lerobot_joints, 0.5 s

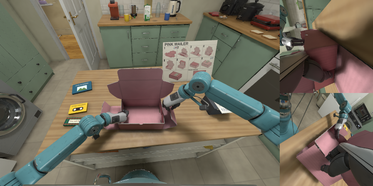R joints 54 45 -57 109 71 -74 -41, 447 -170 901, 17 -22 -96, 1 98 -22, 0, tips 15 41 123, 21 52 125, 5 54 125. L joints 12 33 -37 112 32 -35 -67, 465 107 827, 77 0 -63, 0 100 0, 0, tips 16 -40 125, 22 -51 126, 5 -52 125. Torso joints 326. Base. Head 0 49. Camera 139 -1 1379, 66 0 -75, 0 -100 0
{"right_j1.pos": 54.5, "right_j2.pos": 44.8, "right_j3.pos": -57.4, "right_j4.pos": 108.9, "right_j5.pos": 70.8, "right_j6.pos": -74.5, "right_j7.pos": -40.7, "right_grip.pos": 0, "right_thumb_x.pos": 14.9, "right_thumb_y.pos": 40.8, "right_thumb_z.pos": 123.2, "right_index_x.pos": 21.4, "right_index_y.pos": 51.9, "right_index_z.pos": 125.3, "right_middle_x.pos": 5.3, "right_middle_y.pos": 53.6, "right_middle_z.pos": 125.2, "left_j1.pos": 12.0, "left_j2.pos": 33.1, "left_j3.pos": -37.4, "left_j4.pos": 111.6, "left_j5.pos": 32.1, "left_j6.pos": -34.5, "left_j7.pos": -66.6, "left_grip.pos": 0, "left_thumb_x.pos": 16.4, "left_thumb_y.pos": -39.9, "left_thumb_z.pos": 124.6, "left_index_x.pos": 21.7, "left_index_y.pos": -51.4, "left_index_z.pos": 125.9, "left_middle_x.pos": 5.0, "left_middle_y.pos": -52.2, "left_middle_z.pos": 124.7, "t1.pos": 326.3, "forward.pos": 0.0, "left.pos": 0.0, "turn_left.pos": 0.0, "pan.pos": 0.0, "tilt.pos": 48.6}

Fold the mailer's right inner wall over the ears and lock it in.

{"right_j1.pos": 63.3, "right_j2.pos": 31.0, "right_j3.pos": -64.6, "right_j4.pos": 106.6, "right_j5.pos": 64.0, "right_j6.pos": -84.8, "right_j7.pos": -28.3, "right_grip.pos": 0, "right_thumb_x.pos": 19.8, "right_thumb_y.pos": 71.9, "right_thumb_z.pos": 106.8, "right_index_x.pos": 19.4, "right_index_y.pos": 29.8, "right_index_z.pos": 113.3, "right_middle_x.pos": 5.2, "right_middle_y.pos": 42.9, "right_middle_z.pos": 118.9, "left_j1.pos": 11.1, "left_j2.pos": 33.3, "left_j3.pos": -37.6, "left_j4.pos": 110.9, "left_j5.pos": 31.4, "left_j6.pos": -31.9, "left_j7.pos": -67.7, "left_grip.pos": 1, "left_thumb_x.pos": 23.8, "left_thumb_y.pos": -74.7, "left_thumb_z.pos": 106.2, "left_index_x.pos": 18.2, "left_index_y.pos": -25.1, "left_index_z.pos": 111.9, "left_middle_x.pos": 5.0, "left_middle_y.pos": -46.0, "left_middle_z.pos": 121.4, "t1.pos": 325.1, "forward.pos": -0.1, "left.pos": 0.0, "turn_left.pos": 0.0, "pan.pos": 0.0, "tilt.pos": 48.6}
